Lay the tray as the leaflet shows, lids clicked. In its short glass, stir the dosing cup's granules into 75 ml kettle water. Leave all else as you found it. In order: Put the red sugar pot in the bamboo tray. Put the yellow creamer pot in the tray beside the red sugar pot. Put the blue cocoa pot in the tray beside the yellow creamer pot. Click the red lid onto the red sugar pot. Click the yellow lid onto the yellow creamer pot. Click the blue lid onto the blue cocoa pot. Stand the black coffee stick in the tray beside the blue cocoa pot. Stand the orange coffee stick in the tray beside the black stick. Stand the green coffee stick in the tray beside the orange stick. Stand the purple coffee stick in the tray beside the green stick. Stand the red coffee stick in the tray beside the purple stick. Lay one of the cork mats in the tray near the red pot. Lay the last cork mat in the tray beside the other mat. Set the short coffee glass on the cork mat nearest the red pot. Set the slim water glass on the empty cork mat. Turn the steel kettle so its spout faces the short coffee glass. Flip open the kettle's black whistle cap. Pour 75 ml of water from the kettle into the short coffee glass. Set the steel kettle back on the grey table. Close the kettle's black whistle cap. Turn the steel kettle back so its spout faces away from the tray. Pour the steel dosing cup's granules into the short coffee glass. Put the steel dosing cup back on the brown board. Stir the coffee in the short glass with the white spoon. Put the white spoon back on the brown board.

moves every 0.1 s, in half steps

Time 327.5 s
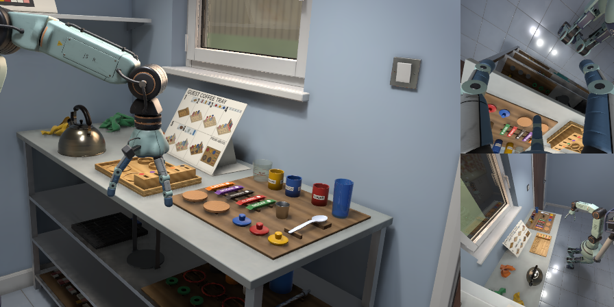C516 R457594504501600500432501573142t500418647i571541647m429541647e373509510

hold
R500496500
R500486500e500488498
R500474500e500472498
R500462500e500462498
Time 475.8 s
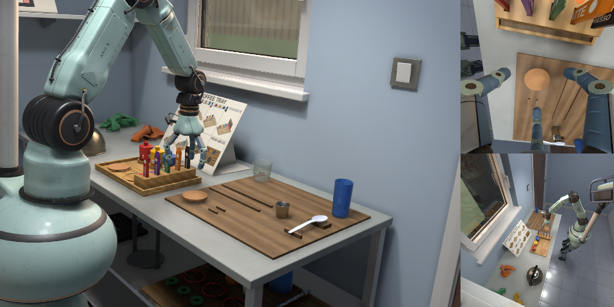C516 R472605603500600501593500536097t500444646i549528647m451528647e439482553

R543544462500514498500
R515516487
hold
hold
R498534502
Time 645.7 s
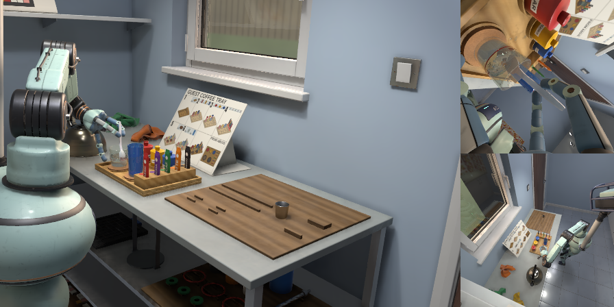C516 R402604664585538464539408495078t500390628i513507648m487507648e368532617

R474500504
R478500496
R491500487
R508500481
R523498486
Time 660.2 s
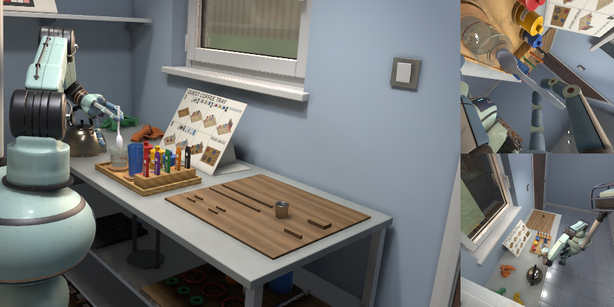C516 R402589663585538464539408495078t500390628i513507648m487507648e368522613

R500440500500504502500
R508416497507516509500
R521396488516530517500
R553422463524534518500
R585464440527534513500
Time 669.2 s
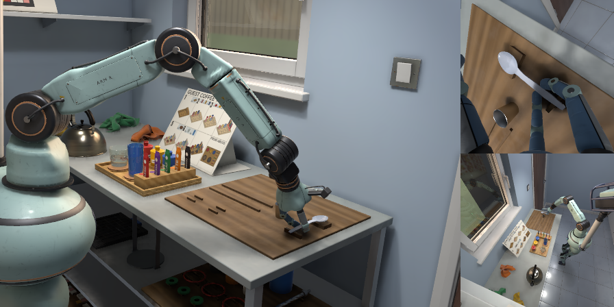C516 R557629546537587533434550443077t500391629i513507648m487507648e471515530

Rt500540519
Rt500535514
Rt500528504
R502494500t500523501
R502478500t500520500
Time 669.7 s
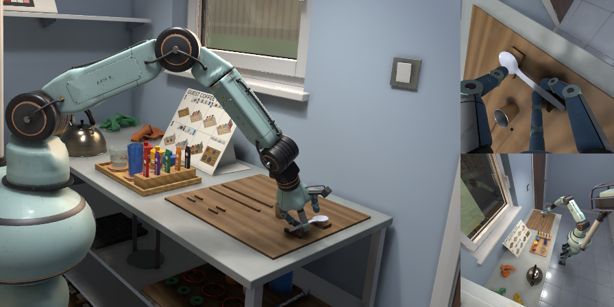C516 R558628546537587533434550443041t500443647i513507648m487507648e470515530

R500456500t500516500
R498436500t500512500i520512499m481512499
R500420500t500504500i534521496m467521496
R500416500i530518497m470518497
R502414500i513508499m486508499
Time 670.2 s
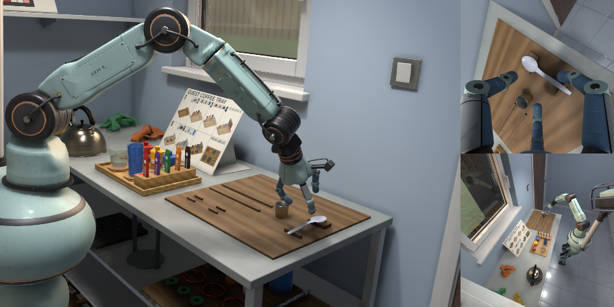C516 R557608546537587533435550443078t500455647i542524645m459524646e464505530

R502414500i501500501m499500501
R500428500i497498501m503498501
R500464500
hold
R502500500
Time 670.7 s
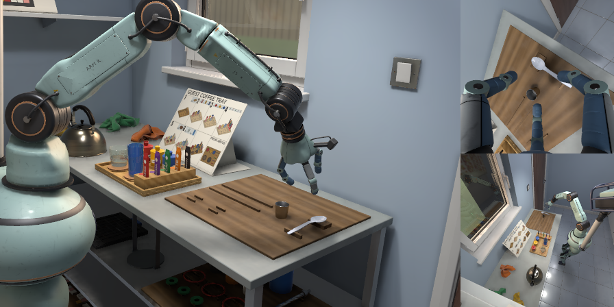C516 R558596546537587533434550443075t500455647i540523646m460523647e459499530

hold
hold
hold
hold
hold
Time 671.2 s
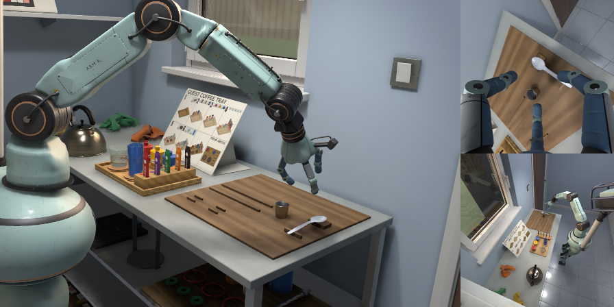C516 R558596546537587533435550443075t500455647i540523646m461523647e459499530

hold
hold
hold
hold
hold
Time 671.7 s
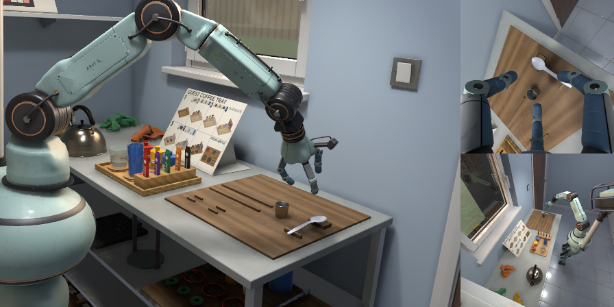C516 R558596546537587533435550443075t500455647i540523646m461523647e459499530

hold
hold
hold
hold
hold
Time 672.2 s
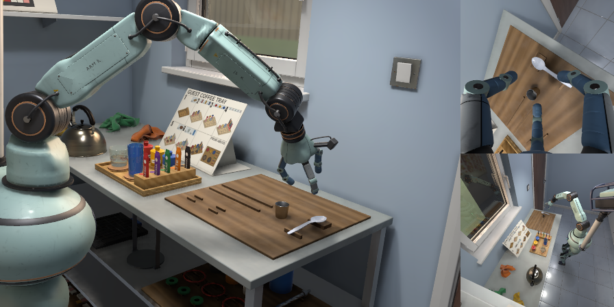C516 R558596546537587533435550443075t500455647i540523646m461523647e459499530

hold
hold
hold
hold
hold
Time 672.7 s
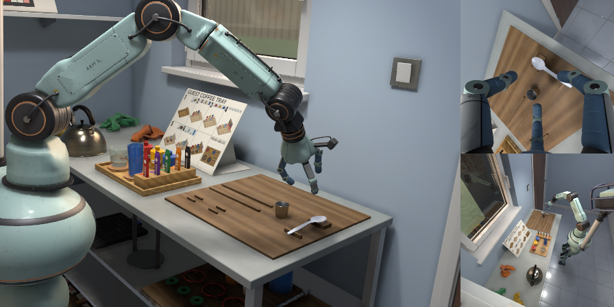C516 R558596546537587533435550443075t500455647i540523646m461523647e459499530

hold
hold
hold
hold
hold
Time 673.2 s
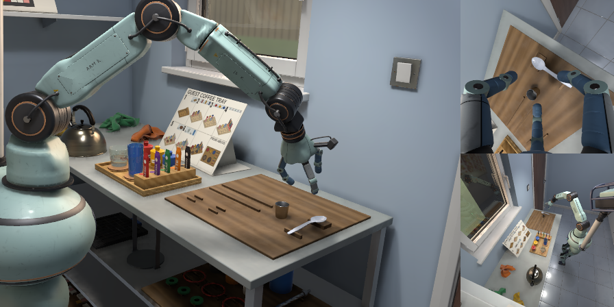C516 R558596546537587533435550443075t500455647i540523646m461523647e459499530

hold
hold
hold
hold
hold
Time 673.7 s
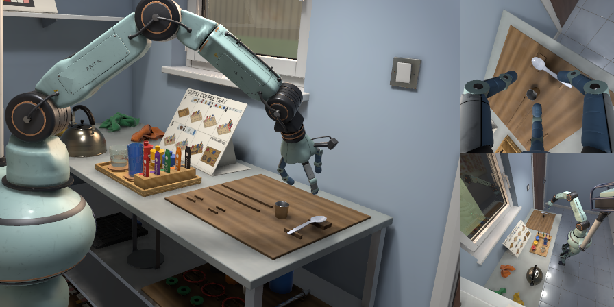C516 R558596546537587533435550443075t500455647i540523646m461523647e459499530

hold
hold
hold
hold
hold
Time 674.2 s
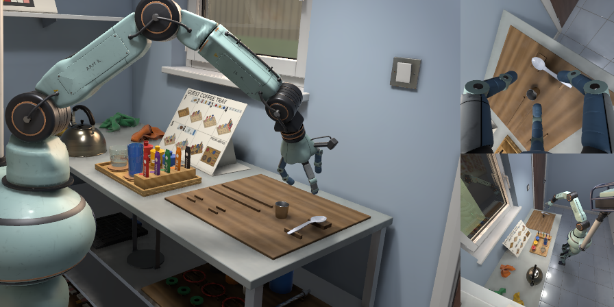C516 R558596546537587533435550443075t500455647i540523646m461523647e459499530

hold
hold
hold
hold
hold
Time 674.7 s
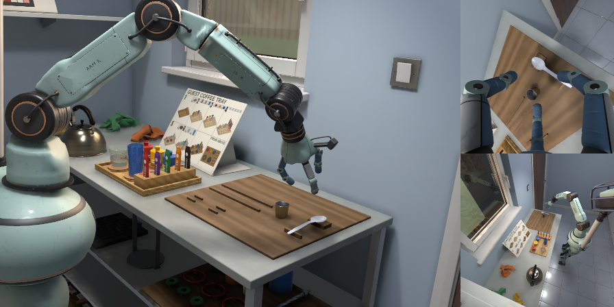C516 R558596546537587533435550443075t500455647i540523646m461523647e459499530

hold
hold
hold
hold
hold
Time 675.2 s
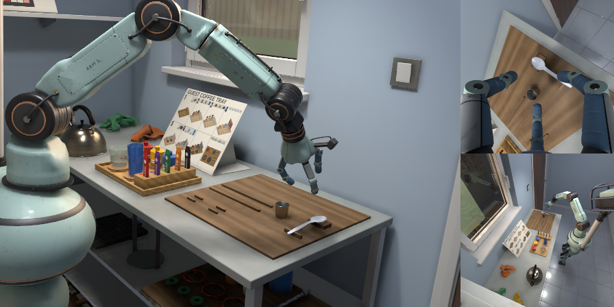C516 R558596546537587533435550443075t500455647i540523646m461523647e459499530

hold
hold
hold
hold
hold
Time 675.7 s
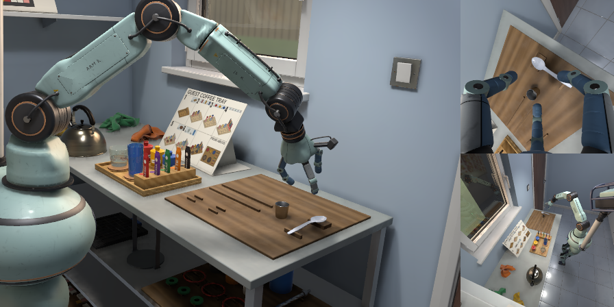C516 R558596546537587533435550443075t500455647i540523646m461523647e459499530

hold
hold
hold
hold
hold
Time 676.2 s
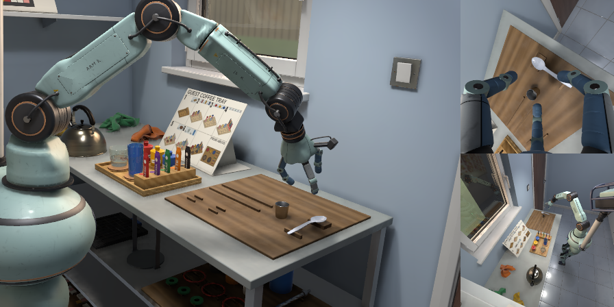C516 R558596546537587533435550443075t500455647i540523646m461523647e459499530

hold
hold
hold
hold
hold
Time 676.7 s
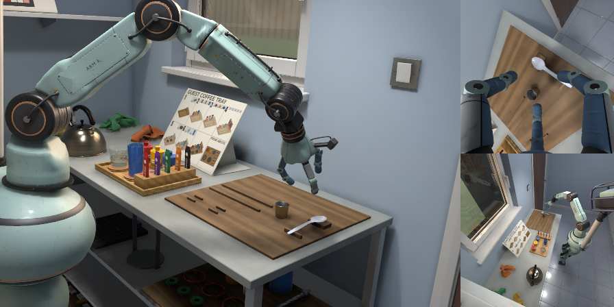C516 R558596546537587533435550443075t500455647i540523646m461523647e459499530

hold
hold
hold
hold
hold
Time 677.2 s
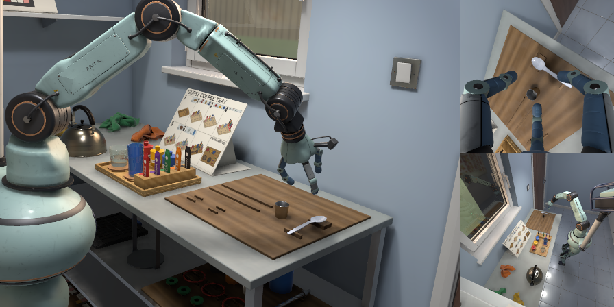C516 R558596546537587533435550443075t500455647i540523646m461523647e459499530

hold
hold
hold
hold
hold
